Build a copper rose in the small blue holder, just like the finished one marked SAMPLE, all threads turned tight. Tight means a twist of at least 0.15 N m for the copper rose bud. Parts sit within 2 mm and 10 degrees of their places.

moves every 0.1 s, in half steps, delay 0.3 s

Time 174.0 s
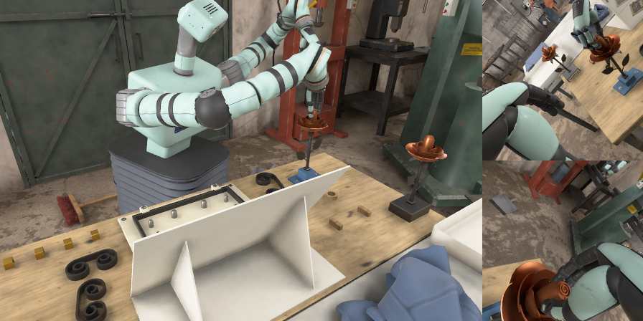C528 R558585488500600500550500587018t513524604i518555605m504554606e486564437 L563560554500600500450500586077t513506604i518416605m503416605e533554634

R496498501500596500500t502513496i500492498
R496498501500598500500t502514496m500494498
R498496500500598500500
R498498500500598500500
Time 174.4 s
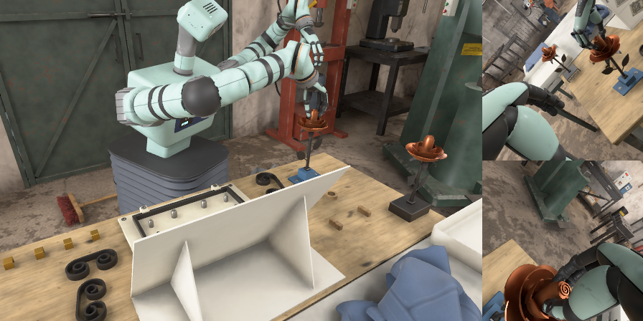C528 R558585488500600500589500545018t512524604i518554605m503555605e480555433 L563560554500600500450500586077t513506604i518416605m503416605e533554634

R498498500498598500500
R498496500498596502500
R498498500498598502500
R496498499498596500500
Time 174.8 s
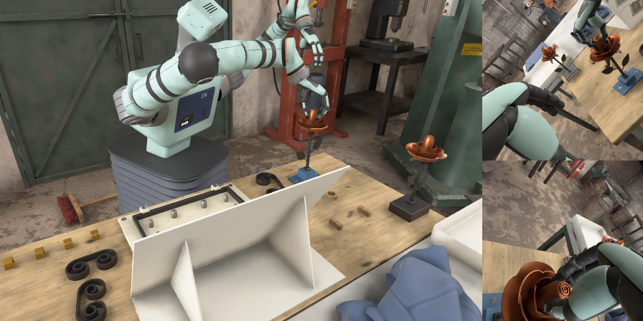C528 R558586488500600501596500472017t512525604i518554605m503554605e478539442 L563560554500600500450500586077t513506604i518416605m503416605e533554634

R496496501498586500500
R496496501498570500500t502510498i499495499m500496499
R496496501498546500500t500503500i500498500m500499500
R496496501500524502500t500499500i500501500m500501500
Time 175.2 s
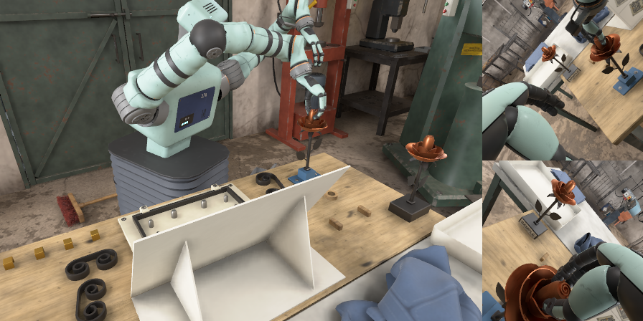C528 R558585488500600501552500415017t512525604i518554605m503554605e482529464 L563560554500600500450500586077t513506604i518416605m503416605e533554634

R496498499500506502500t500499500i500501500m500501500
R496498499500490500500t500498499i500502499m500502499
R496498499500472500500t500498500i500503500m500503500
R496498499500454500500t500496500i500504500m500504500
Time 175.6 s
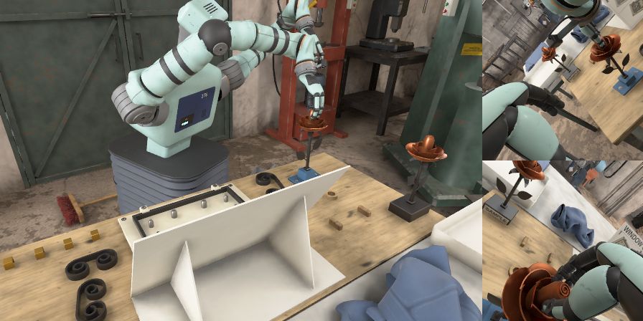C528 R558585488500600500524500403020t512523605i519555606m503555606e485530477 L563560554500600500450500586077t513506604i518416605m503416605e534554634

R496496499500430500500t500497500m500503500
R496498499500410500500i500501500
R496498499502404498500
R496496497502402498500i499500500m501500500
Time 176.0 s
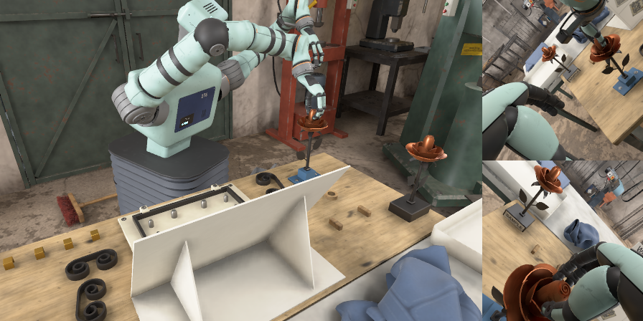C528 R558586488499600500550500414026t512520605i519559605m503559605e483529471 L563560554500600500450500586077t513506604i518416605m503416605e533554634

R498496498502402500500t501500500
R498498500502402500500
R498498500502402498500
R496498497502404498500
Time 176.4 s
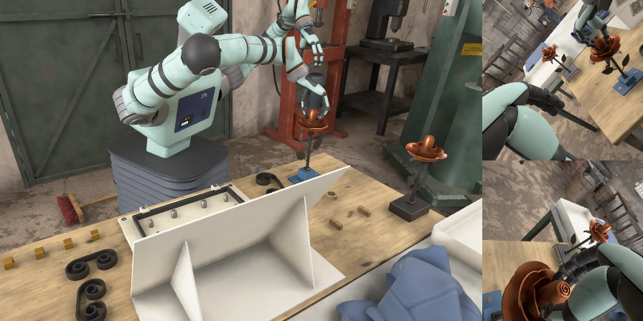C528 R557585488500600499595500470028t512519604i518560605m503560605e479535448 L563560553500600500450500586077t513506604i518416605m503416605e533554634

R496498497502404500500
R498498498502404500500t500503500i500496500m500497500
R498498500502414500500t500505500i500495500m500495500
R498498500502428500500t500505500i500494500
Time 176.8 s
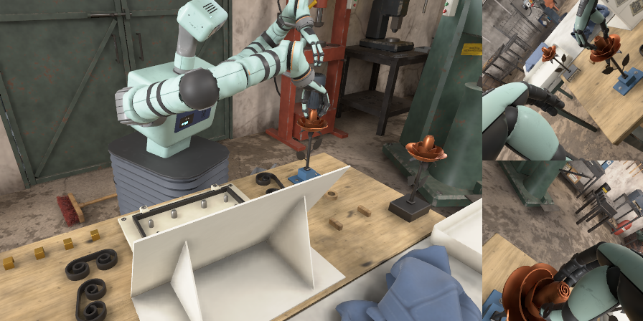C528 R557585488500600499590500543028t513519604i518560605m504560605e479551434 L563560554500600500450500586077t513506604i518416605m503416605e533554634

R498498500500452498500t500505500i500494500m500495500
R496498501500476498500t500499500i500499500m500495500
R496498499500496500500m500497500
R496498499500512500500t500506498i500495498m500499499
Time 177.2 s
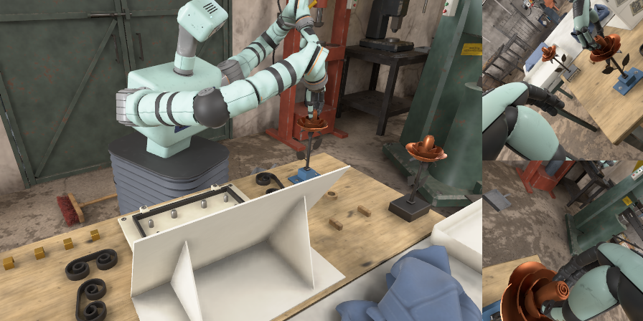C528 R558585488500600500549500587021t513522605i518556606m504555605e485563436 L563560554500600500450500586077t513506604i518416605m503416605e533554634

R496498499500528500500t500512497i500492498m500499499
R496496499500546500500t500512497e481476482
R496496499500570500500m500498499
R496496499500590500500t502511498i499493498m500497499
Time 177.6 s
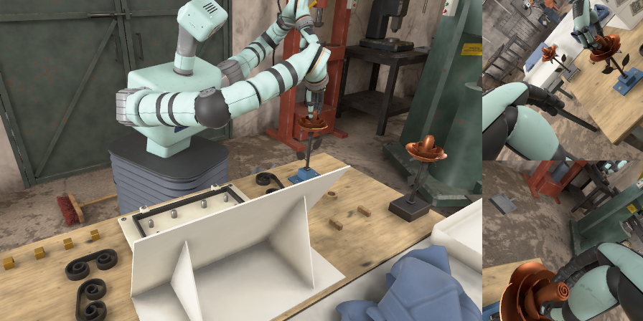C528 R558586488500600500550500586019t513522604i518554605m504553605e486564437 L563560554500600500450500586077t513506604i518416605m503416605e533554634

R496496501500596500500t503512497i499492497
R496496501500596500500t503513496i499491497m500496498
R498496500500598500500i499490497
R498496500500598500500t503513496
